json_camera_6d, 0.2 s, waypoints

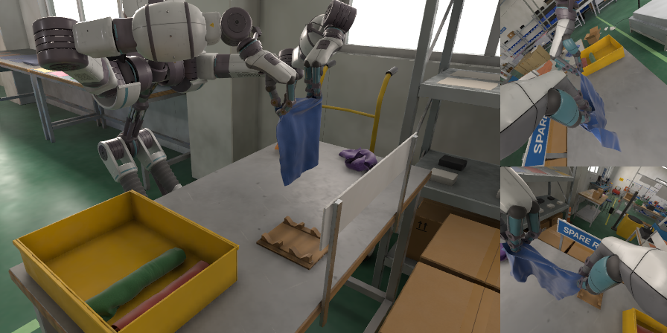R 90 -167 1029, 10 81 57, 83 25 -50, 0, tips 22 48 154, 32 62 155, 6 60 153. L 205 -238 1158, -1 91 42, 51 -36 78, 0, tips 22 -46 154, 33 -64 155, 5 -58 153. Base. Camera 1465, 1 -91 -42
{"right": {"position": [0.090, -0.167, 1.029], "rotation": [0.552, -0.525, 0.648, 0.828, 0.249, -0.503], "gripper": 0.000, "thumb": [0.022, 0.048, 0.154], "index": [0.032, 0.062, 0.155], "middle": [0.006, 0.060, 0.153]}, "left": {"position": [0.205, -0.238, 1.158], "rotation": [-0.861, -0.222, 0.457, 0.508, -0.362, 0.782], "gripper": 0.000, "thumb": [0.022, -0.046, 0.154], "index": [0.033, -0.064, 0.155], "middle": [0.005, -0.058, 0.153]}, "base": [0.000, 0.000, 0.000]}

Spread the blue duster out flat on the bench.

{"right": {"position": [0.088, -0.173, 1.023], "rotation": [0.547, -0.501, 0.670, 0.832, 0.242, -0.499], "gripper": 0.000, "thumb": [0.025, 0.078, 0.141], "index": [0.028, 0.041, 0.146], "middle": [0.007, 0.054, 0.150]}, "left": {"position": [0.204, -0.236, 1.158], "rotation": [-0.862, -0.222, 0.456, 0.507, -0.363, 0.782], "gripper": 0.000, "thumb": [0.025, -0.080, 0.140], "index": [0.028, -0.042, 0.146], "middle": [0.007, -0.050, 0.149]}, "base": [0.000, 0.000, 0.000]}
